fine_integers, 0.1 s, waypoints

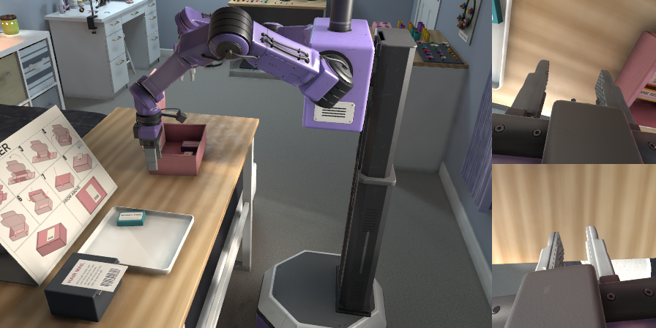R 589 -228 199, -2 27 -96, 99 12 2, 30. L 545 264 117, 0 -1 -100, 19 -98 1, 58. Base. Camera 90 1316 750, 15 -85 -50, -98 -18 1
58911,-22811,19861,-19402,-22045,-2842,2959,54455,26401,11664,31217,2992,-80,5761,0,0,0

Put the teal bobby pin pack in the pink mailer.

58899,-22759,19853,-19427,-22020,-2811,2959,56078,35299,11393,31270,3066,-109,5761,-4,0,-8
